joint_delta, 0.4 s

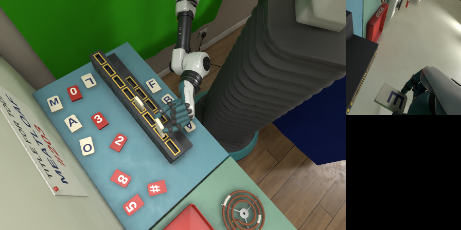R joints -33 42 102 -101 -29 69, 386 -400 170, 68 -71 -19, 73 65 21, 22, tips 15 22 124, 15 72 125, 7 45 62, -10 43 56, -22 42 51. Torso joints 439. Base. Camera 594 -392 738, -39 3 -92, -19 98 11

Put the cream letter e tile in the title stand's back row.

R474557487422564517485t500512498i501488498m500500500r500500500l500500500 B500500500
